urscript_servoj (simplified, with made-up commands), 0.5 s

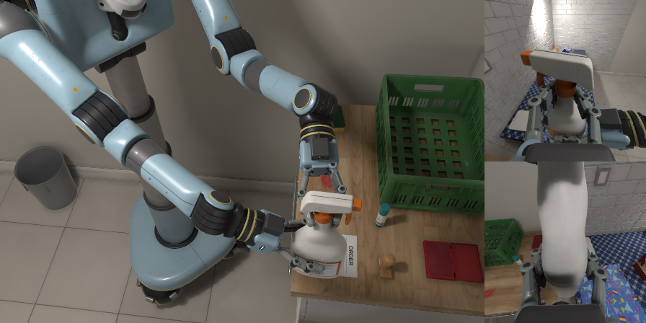R joints 54 -12 34 43 -37 -58, 779 30 375, 69 60 -41, 66 -76 0, 55. L joints 49 -9 62 39 -48 -46, 778 23 508, 76 -60 -25, -62 -78 -4, 30. Torso joints 747. Camera 1039 -306 1243, -50 33 -80, 61 79 -5
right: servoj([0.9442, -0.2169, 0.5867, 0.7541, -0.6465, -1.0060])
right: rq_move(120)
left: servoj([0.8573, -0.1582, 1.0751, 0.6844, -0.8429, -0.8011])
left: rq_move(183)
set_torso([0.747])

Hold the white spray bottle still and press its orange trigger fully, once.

right: servoj([0.9322, -0.2185, 0.6102, 0.7389, -0.6565, -0.9891])
right: rq_move(144)
left: servoj([0.8537, -0.1588, 1.0854, 0.6837, -0.8440, -0.8001])
left: rq_move(206)
